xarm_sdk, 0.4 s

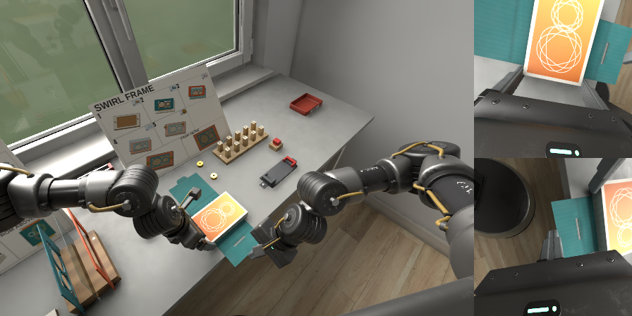R 333 -113 4, 11 46 -88, 81 47 34, 0. L 424 26 19, 19 -33 -92, -86 -50 0, 104. Base. Camera 127 -17 641, 66 -15 -74, -22 -97 0
right.set_servo_cartesian([333.3, -112.9, 4.3, 159.0, -18.7, 127.2])
right.set_gripper_position(0)
left.set_servo_cartesian([424.2, 26.4, 19.0, 180.0, -22.4, -59.9])
left.set_gripper_position(806)
base.move(0.0, 0.0, 0.0)

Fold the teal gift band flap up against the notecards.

right.set_servo_cartesian([343.6, -107.7, 37.4, 160.0, -18.8, 126.9])
left.set_servo_cartesian([424.6, 27.7, 15.7, 180.1, -22.1, -59.9])
left.set_gripper_position(711)
base.move(0.1, 0.0, 0.0)
